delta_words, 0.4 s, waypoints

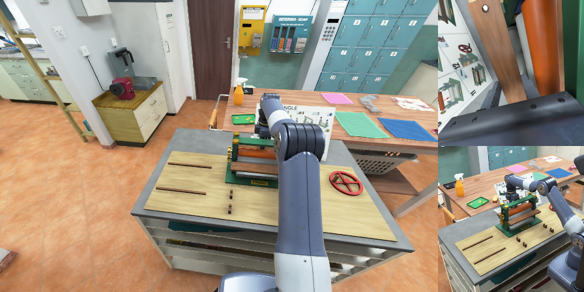R 206 538 606, -2 99 -14, -13 -14 -98, 46. Base. Camera 662, 0 66 75, 100 0 0

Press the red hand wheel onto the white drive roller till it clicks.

R up 4 tipaway 0 open 15 B500500500
